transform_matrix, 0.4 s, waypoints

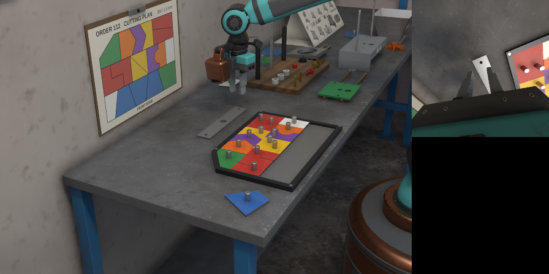R 668 94 855, 0 1 -100, -94 35 1, 30. Base. Camera 187 1612 1465, 33 -84 -44, -94 -35 -4
matrix: -0.352 -0.936 -0.004 0.668 -0.936 0.352 0.009 0.094 -0.007 0.007 -1.000 0.855; gripper: 0.030
base: 0.000 0.000 0.000

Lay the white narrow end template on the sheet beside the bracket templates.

matrix: -0.227 -0.974 0.001 0.732 -0.974 0.227 -0.002 -0.058 0.002 -0.002 -1.000 0.854
